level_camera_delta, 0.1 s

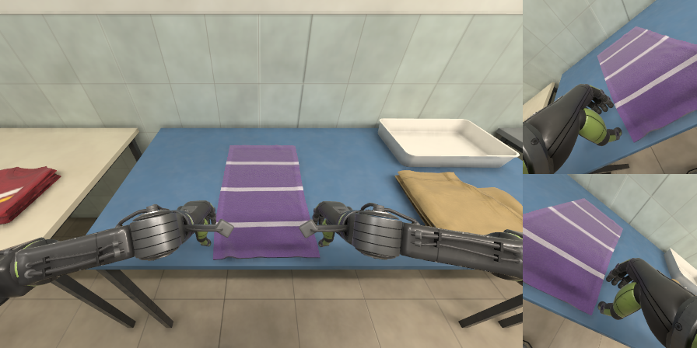R 153 478 305, -8 99 8, 0 -9 100, 44, tips 15 18 125, 21 76 126, 4 76 125, -13 76 122, -28 79 110. L -135 473 304, 8 99 9, 1 9 -100, 43, tips 15 -18 125, 21 -76 125, 4 -76 125, -13 -77 122, -28 -78 109. Base. Head 0 42. Camera 1328, 0 67 74, 100 0 0

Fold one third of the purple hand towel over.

R489518491499500498499t500500500i500500500l500500500 L516517490499500502499t500500500i500500500m500500500r500500500l500500500 E500499
